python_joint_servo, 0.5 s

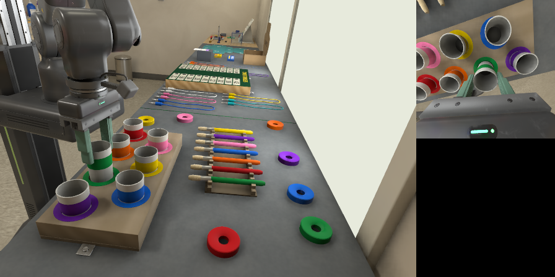R joints 31 37 108 0 35 -31, 358 -256 103, 0 0 -100, 0 -100 0, 51. Torso joints 458. Camera 693 -635 382, -23 86 -46, 95 30 7
arm.servo_j([0.541, 0.651, 1.879, -0.002, 0.610, -0.542])
arm.gripper.move(0.051)
torso.move(0.458)

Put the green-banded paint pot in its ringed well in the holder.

arm.servo_j([0.541, 0.724, 1.886, -0.002, 0.534, -0.542])
arm.gripper.move(0.072)
